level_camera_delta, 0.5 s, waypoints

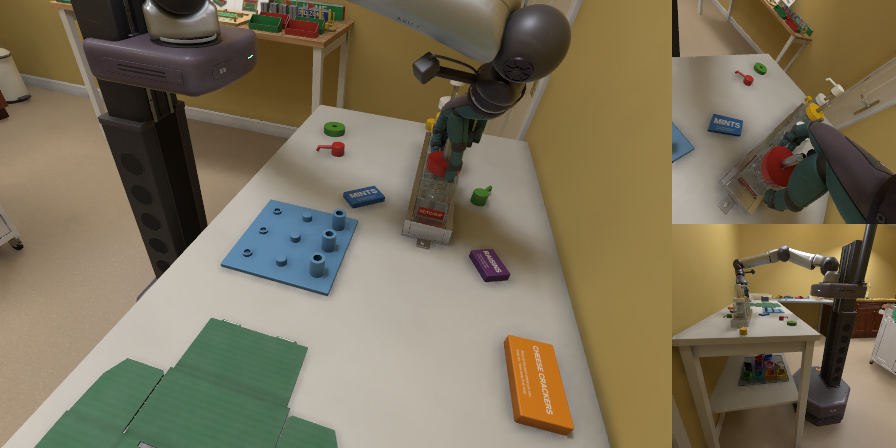R 205 291 542, 1 100 0, 1 0 100, 67, tips 15 6 124, 24 88 125, 6 87 125, -10 40 66, -21 39 60. Base. Camera 1289, 4 63 78, 100 -7 0

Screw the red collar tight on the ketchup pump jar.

R498500500501480501499t500500500i501500500m500500500l500500500 B500500500
